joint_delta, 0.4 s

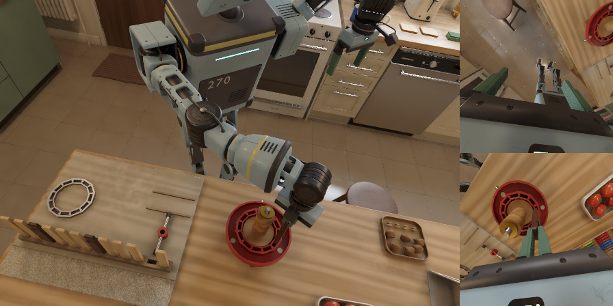R joints 104 3 -85 34 -93 94 -80, 633 -112 262, 0 0 -100, 94 35 0, 9. L joints -2 142 39 108 142 -87 42, 352 251 495, 0 0 -100, 0 -100 0, 110. Torso joints 500. Base. Camera 799 -477 986, -49 36 -79, 50 86 9

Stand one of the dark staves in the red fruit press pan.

R486498496496496485501491 B500500500
